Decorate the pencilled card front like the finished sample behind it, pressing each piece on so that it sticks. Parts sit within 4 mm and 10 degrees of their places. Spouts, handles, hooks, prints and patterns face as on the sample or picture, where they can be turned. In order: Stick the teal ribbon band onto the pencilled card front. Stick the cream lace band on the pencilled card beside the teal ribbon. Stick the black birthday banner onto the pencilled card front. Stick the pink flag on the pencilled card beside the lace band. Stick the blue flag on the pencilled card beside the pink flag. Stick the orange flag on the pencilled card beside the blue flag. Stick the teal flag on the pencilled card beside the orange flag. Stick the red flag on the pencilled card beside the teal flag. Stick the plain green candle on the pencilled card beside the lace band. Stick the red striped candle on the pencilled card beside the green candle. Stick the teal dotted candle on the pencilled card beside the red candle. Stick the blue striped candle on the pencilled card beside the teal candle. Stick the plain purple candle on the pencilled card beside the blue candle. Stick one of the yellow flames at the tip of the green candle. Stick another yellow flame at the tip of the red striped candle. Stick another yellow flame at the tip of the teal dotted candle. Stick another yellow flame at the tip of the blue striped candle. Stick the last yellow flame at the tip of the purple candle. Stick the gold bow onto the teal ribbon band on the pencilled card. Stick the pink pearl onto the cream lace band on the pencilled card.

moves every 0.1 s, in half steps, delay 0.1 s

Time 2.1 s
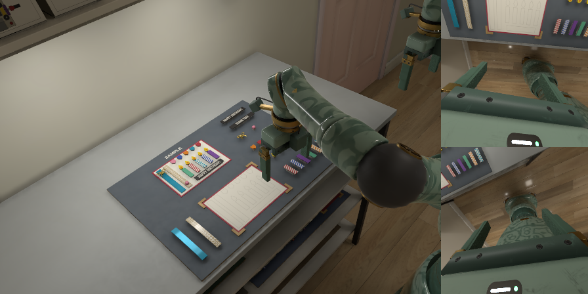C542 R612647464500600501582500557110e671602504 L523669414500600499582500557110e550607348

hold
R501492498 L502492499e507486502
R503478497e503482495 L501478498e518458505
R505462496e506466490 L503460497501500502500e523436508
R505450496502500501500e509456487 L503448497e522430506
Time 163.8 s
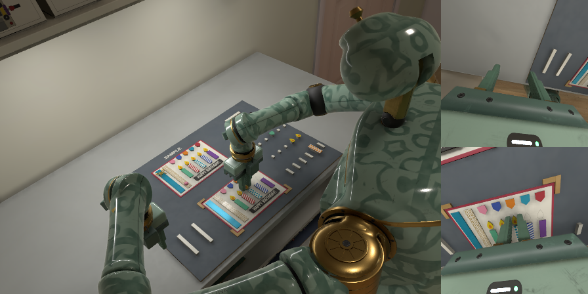C542 R498718447499600500573500568013e556676488 L441698378500600500573500568060e458639308

hold
hold
R503502499498500499503
hold
R501500498500500500500
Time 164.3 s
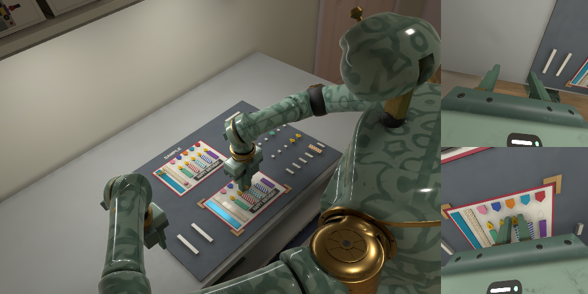C542 R498719447499600500573501568016e556676488 L441698378500600500573500568060e458639308

R500498500
hold
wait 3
R501492498
R502484501
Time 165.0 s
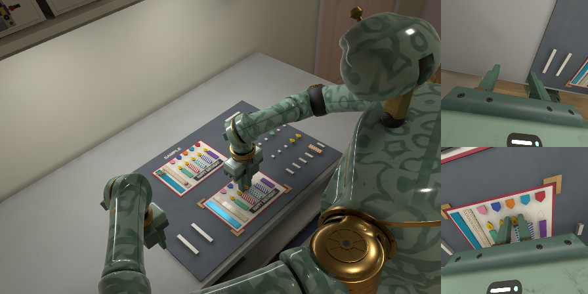C542 R498719447499600500573501568016e556676488 L441698378500600500573500568060e458639308

R509486508
R516494515
R514502511
R507506504
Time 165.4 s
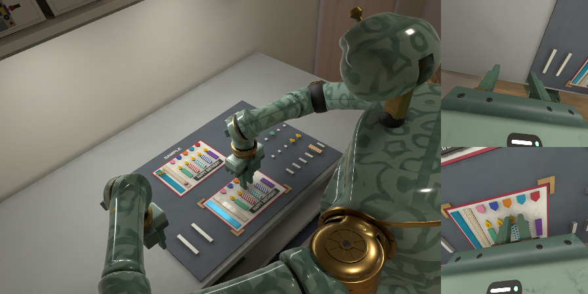C542 R499717448499600500573501568016e557674490 L441698378500600500573500568060e458639308

R501510498
R500510500
R500508500
hold
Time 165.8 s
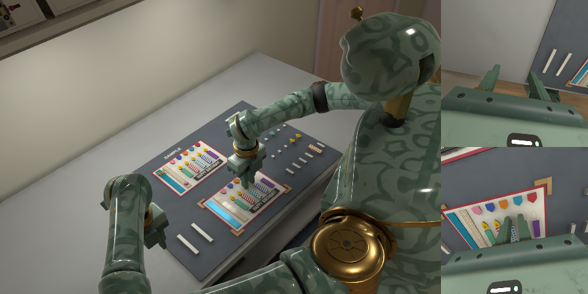C542 R500718449499600500573501568016e558675490 L441698378500600500573500568060e458639308

hold
R500498500e499504497
R502486501e497496501
R505472503
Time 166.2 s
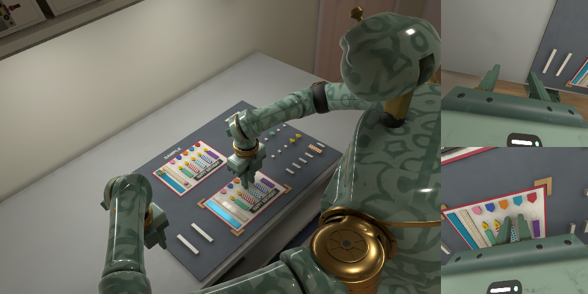C542 R500717449499600500573501568016e558675490 L441698378500600500573500568060e458639308

R511466512500500500505
R527476529
R542490549
R556498565e573496538
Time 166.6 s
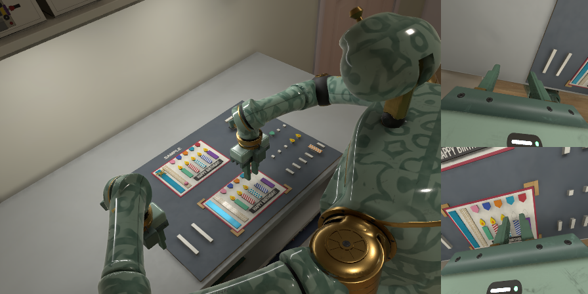C542 R504712453499600500573501568021e560671494 L441698378500600500573500568060e458639308

R564500574e586498536
R566500578e592494535
R566502578e595488530
R567502577e595484523
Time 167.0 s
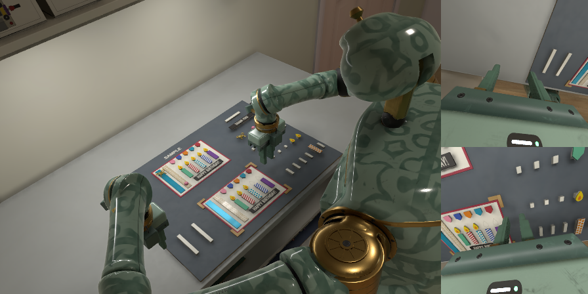C542 R519712471499600500573501568021e583670503 L441698378500600500573500568060e458639308

R566502575
R562502571
R555502562
R544502550
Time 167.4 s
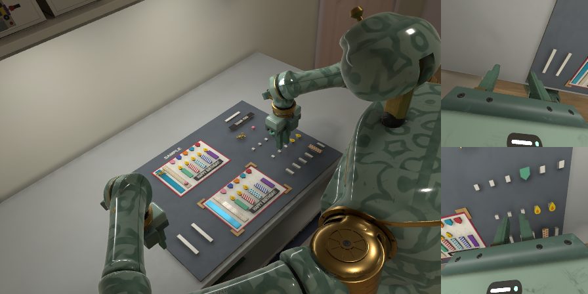C542 R531713485499600500573501569021e598666506 L441698378500600500573500568060e458639308

R533504538
R522508526
R515510514
R507508507
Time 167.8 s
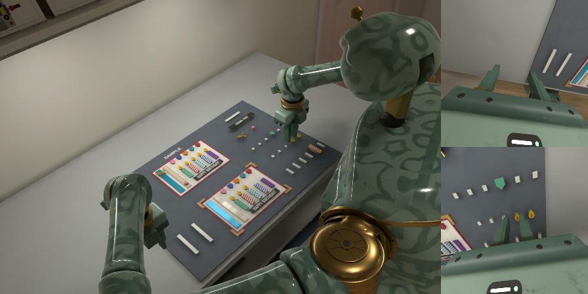C542 R537714492499600500573501569021e608662507 L441698378500600500573500568060e458639308

R503504502
R500502500
hold
hold
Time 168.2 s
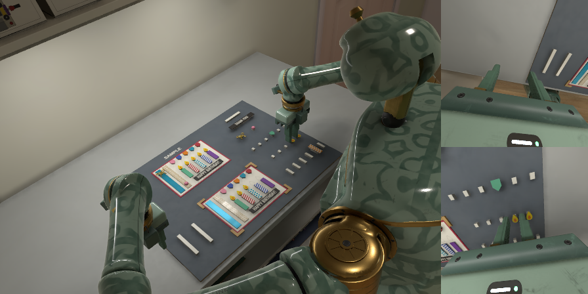C542 R538715493499600500573501569021e609662506 L441698378500600500573500568060e458639308

hold
R501506498
R501510498
R502510501
hold
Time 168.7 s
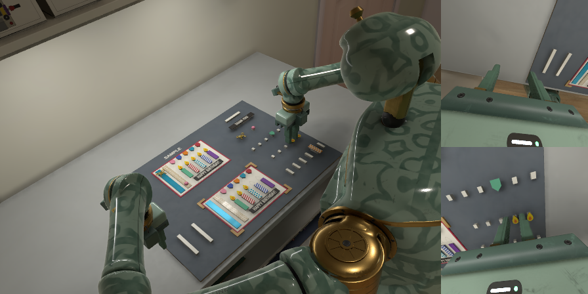C542 R538717493499600500573501569021e609662506 L441698378500600500573500568060e458639308

hold
R501500498
R501500498500500500491
hold
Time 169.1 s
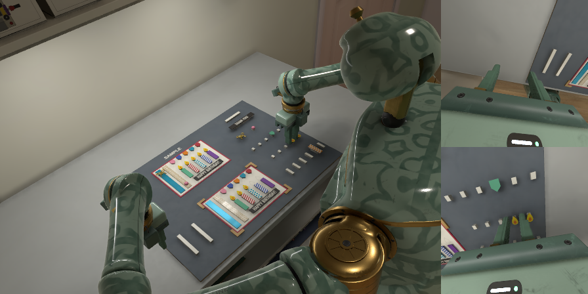C542 R538717493499600500573501569013e609663506 L441698378500600500573500568060e458639308

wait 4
R500492500
R500484500
R498474496
R492470490
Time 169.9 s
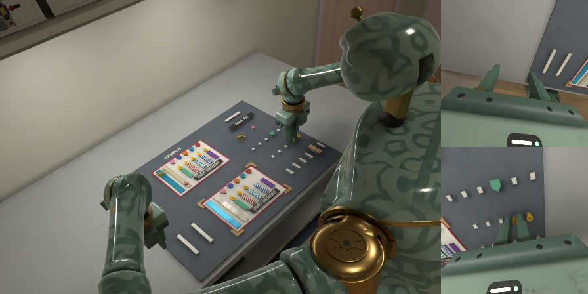C542 R538715493499600500573501568013e609661507 L441698378500600500573500568060e458639308

R477478473
R461490454
R450500437e429536492
R443504430
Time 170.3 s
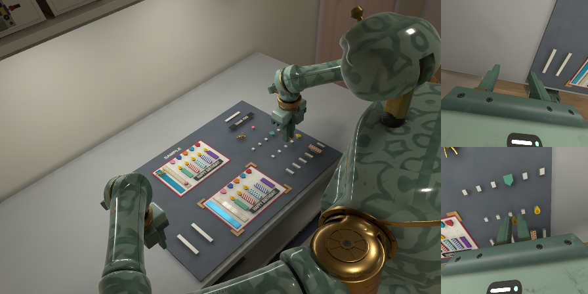C542 R533711487499600500573501568013e603663507 L441698378500600500573500568060e458639308

R439506425
R436504426
R439506425
R440506426e416522468
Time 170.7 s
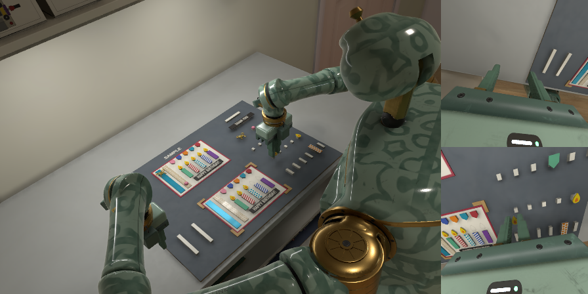C542 R520713472500600500573500568013e584669504 L441698378500600499573500568060e458639308

R444506431e425520466
R451504440e433514467
R462504452
R470506462
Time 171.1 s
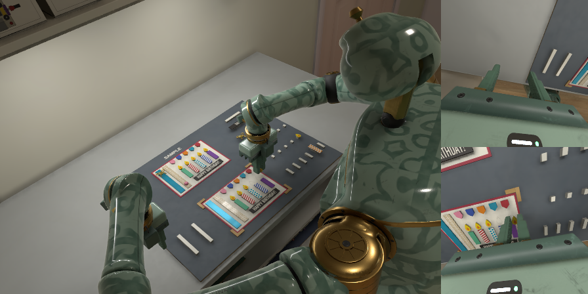C542 R507714456500600500573500568013e564673495 L441698378500600499573500568060e458639308

R480510475
R490510486
R497508493
R499506497
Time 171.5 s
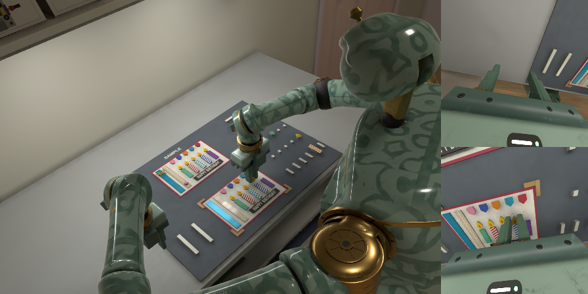C542 R503716451500600500573500568013e561675493 L441698378500600500573500568060e458639308

hold
hold
hold
R500504500
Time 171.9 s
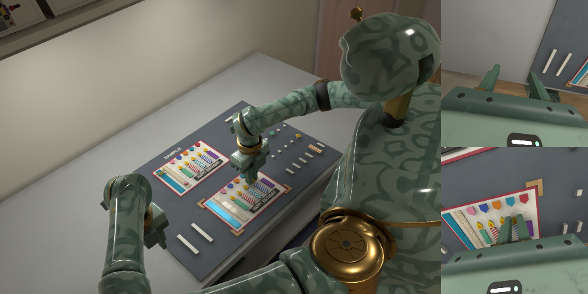C542 R503717451499600500573501568013e561675492 L441698378500600500573500568060e458639308

R500510500
R501512498
R501508498
hold
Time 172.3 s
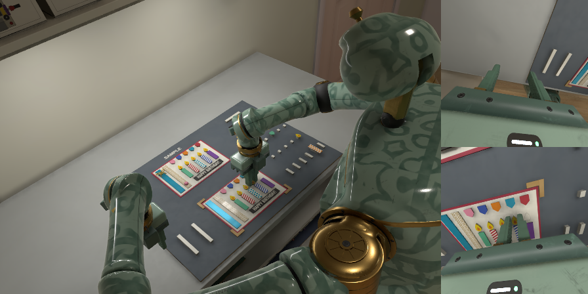C542 R503719451499600500573501568013e562676492 L441698378500600500573500568060e458639308

hold
R502502501500500500503
hold
hold
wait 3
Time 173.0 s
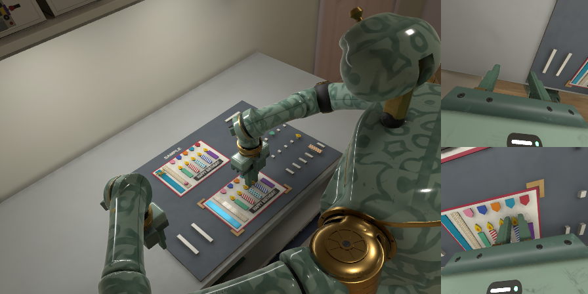C542 R503719451499600500573501568016e562676492 L441698378500600500573500568060e458639308

R501490498
R502482501
R509486508
R516494515
R514502511e517508504
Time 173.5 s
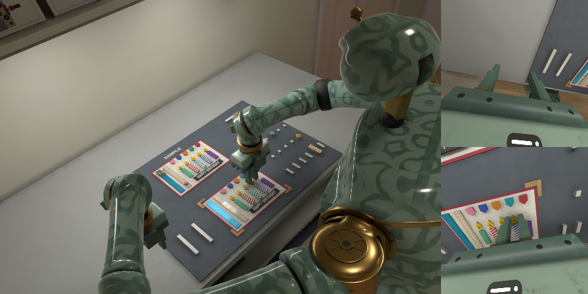C542 R504717452499600500573501568016e563674494 L441698378500600500573500568060e458639308

R505506503
R500510500
R500510500
R502508501
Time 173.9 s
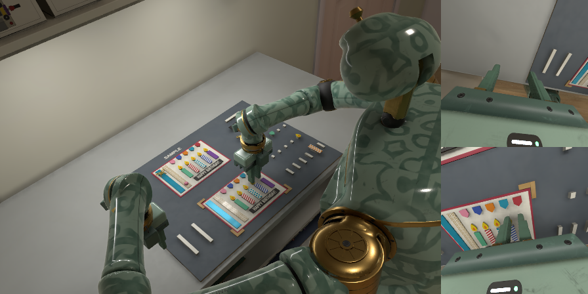C542 R505718453499600500573501568016e564676493 L441698378500600500573500568060e458639308

hold
hold
R500498500
R502486501
